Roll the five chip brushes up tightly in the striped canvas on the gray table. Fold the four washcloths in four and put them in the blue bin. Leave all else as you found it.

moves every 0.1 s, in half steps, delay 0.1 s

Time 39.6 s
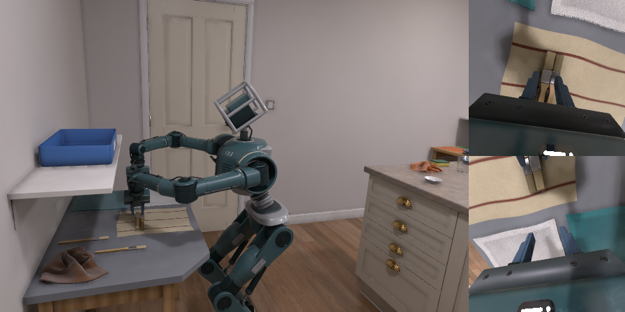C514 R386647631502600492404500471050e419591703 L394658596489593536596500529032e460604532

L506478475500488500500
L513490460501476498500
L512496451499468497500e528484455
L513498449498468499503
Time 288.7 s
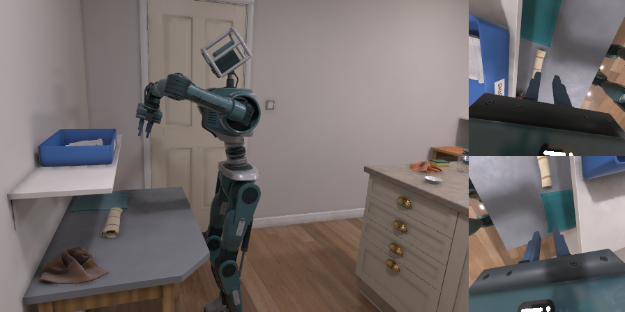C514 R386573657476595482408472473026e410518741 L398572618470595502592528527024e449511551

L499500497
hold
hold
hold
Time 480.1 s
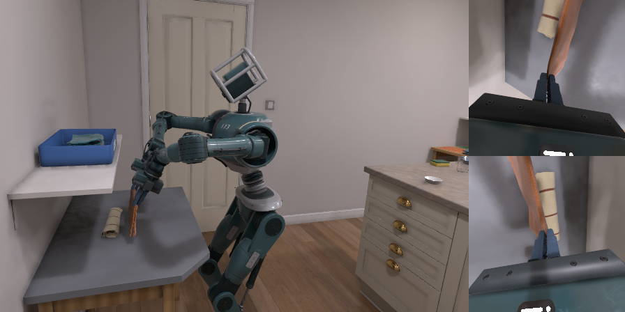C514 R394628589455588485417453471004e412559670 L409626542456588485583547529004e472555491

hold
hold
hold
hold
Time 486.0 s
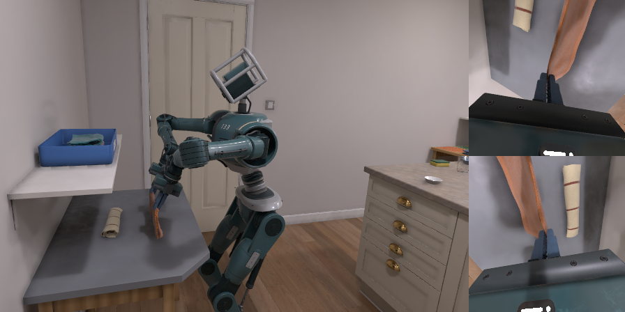C514 R413632596460590486415457470004e412563673 L428631549460591486586543529004e473558490

R551470517509500473500 L551470517509500473500
R560488521509500473500e502486505 L559488519509500473500e505486498
R564498523509500473500 L563498520509500473500e503492499
R562500522511500474500 L563500520509500473500
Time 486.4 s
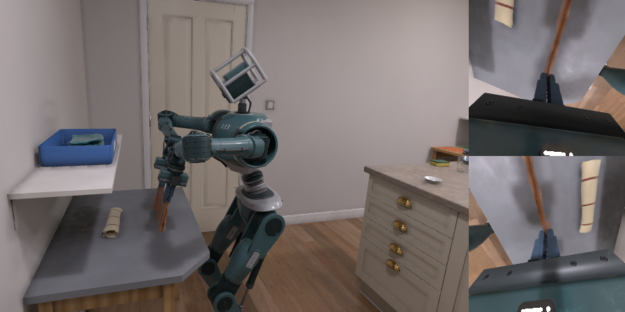C514 R424627600477597492408476468004e413558674 L439625553477597492592525532004e475553489

R551510517511500474500 L551510517509500473500
R534520512508500475500 L534518512508500475500
R513524505506500481500 L515524506506500481500
R498526499504500486500 L500526500504500486500
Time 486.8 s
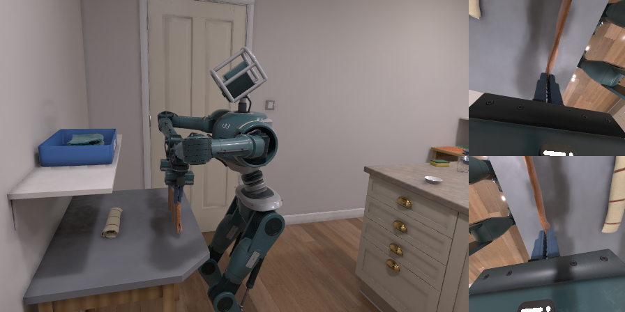C514 R433629603495600498406495468004e413559674 L449628556495600498594506533004e475555488

R493526497505500489500 L493528495503500488500
R488526497505500489500 L489528495505500489500
R483528495505500489500 L484528496505500489500
R479530493503500488500 L479530493503500488500
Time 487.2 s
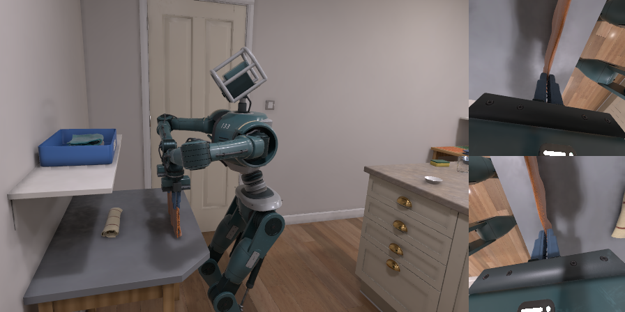C514 R432634603502600501405503467004e412563674 L448633555502600501594498533004e474559489

R475532492503500488500 L475532492503500488500
R477530492504500491500 L477530492504500491500
R485518494502500494500 L487518495502500494500
hold
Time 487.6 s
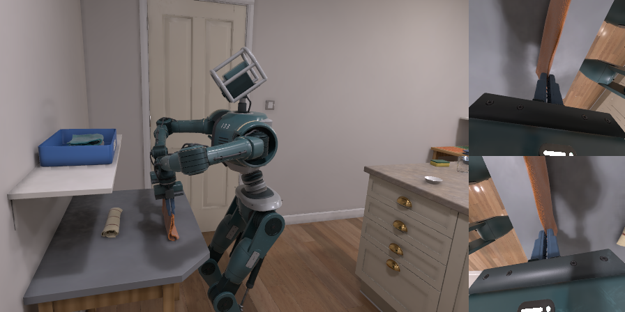C514 R427641601511599504406512468004e412567672 L442640554511599504594488533004e473563490

L500500500
hold
hold
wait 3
R489512495502500494500 L489510495502500494500
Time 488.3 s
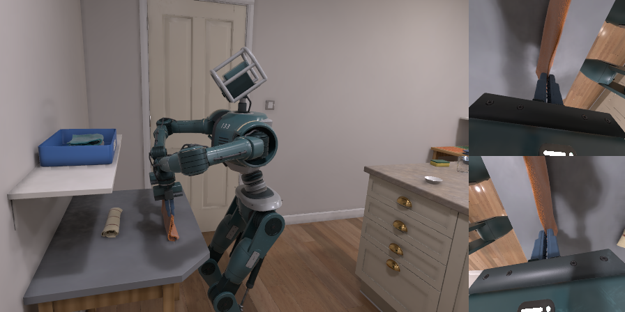C514 R427641601511599504406512468004e412568671 L442640554511599504594488533004e472564490

R477522492504500491500 L477522492504500491500
R472528490505500489500 L473528491505500489500
R473526491502500490500 L475528492503500488500
R473526491502500490500 L475526492502500490500
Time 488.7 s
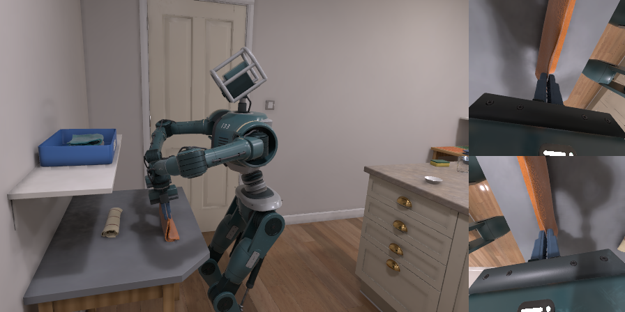C514 R423645600517598506407518468004e412570669 L439644552516598506593482532004e471566492

R473526491504500491500 L473526491504500491500e484510517
R474526489504500491500 L473524491504500491500e483512519
R473524491504500491500 L473524491504500491500
R473524491502500490500 L475524494504500491500
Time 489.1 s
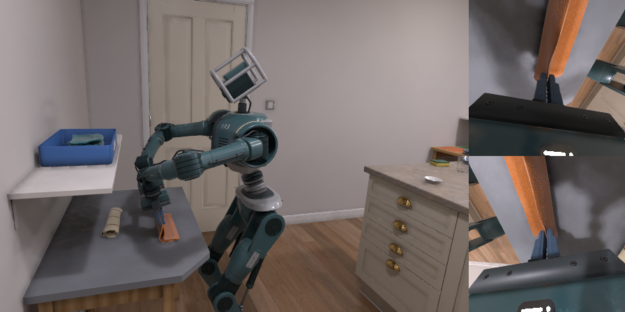C514 R417651598524597508409525468004e412574664 L433649550524597508591475532004e468570496

R473524491501500492500 L473524491504500491500
R473524491503500493500 L473524491502500490500
R473522491503500493500e501510468 L473524491501500492500
R477520492503500493500 L479520493502500494500
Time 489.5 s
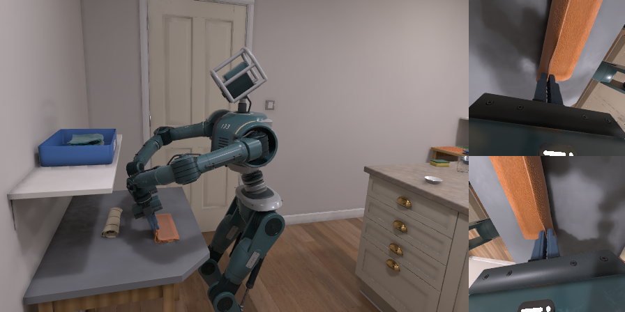C514 R412656596530595510410532469004e412578659 L427655548531595511589468531004e465574500

R479518493502500494500 L481518494502500496500
R482518492502500496500 L481518494502500496500
R482518492502500496500 L481518494502500494500
R482518492502500496500 L481516494
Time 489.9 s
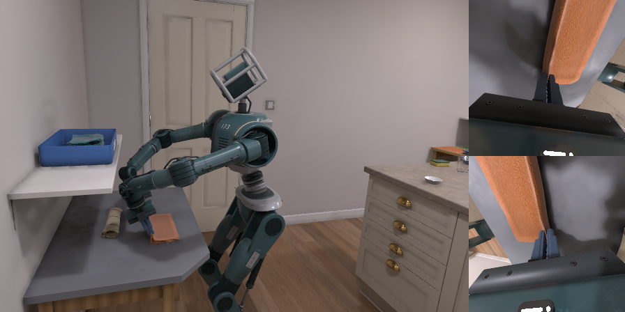C514 R407660594534593512412536470004e413580653 L423659547534593512588464531004e462578505

R483516495502500496500 L484516496502500496500
R490510498 L491510496
hold
hold
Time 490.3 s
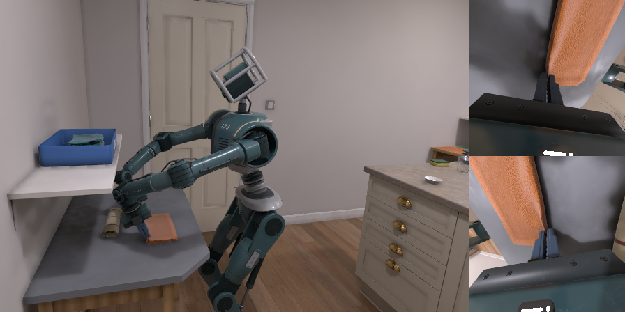C514 R404663593537592513413539470004e414583649 L419662546537592513587461530004e461581509

hold
R498500499500500500510 L498500499500500500510
R498498499500500500508 L498498499500500500508
R498498499 L498498499
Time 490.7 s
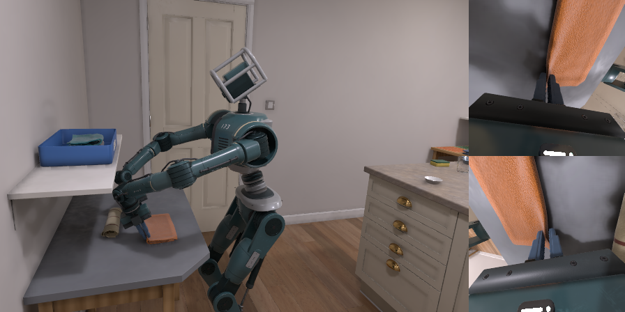C514 R404663593537592513413539470014e414583649 L419662546536592513587461530010e461581509

R498498499500500500504 L498498499500500500506
R496498498
R496498498500500500510 L498498499500500500511
R496496498498500504500 L494496498498500504500
